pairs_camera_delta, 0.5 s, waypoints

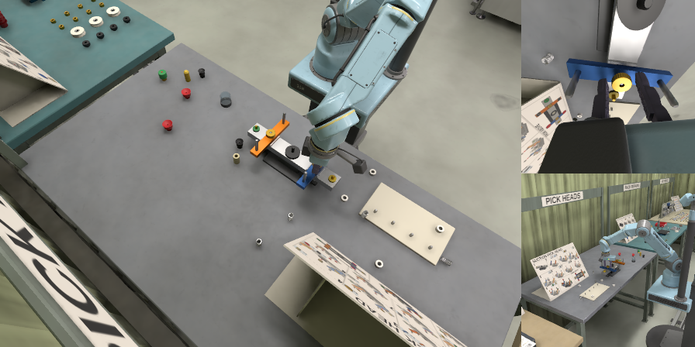R 138 -14 802, -2 50 87, 32 -82 48, 35. Base. Camera 775, 1 -50 -86

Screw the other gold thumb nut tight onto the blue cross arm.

position x=+16 y=-3 z=+3 rotation rx=+1.0 ry=-31.0 rz=-54.5
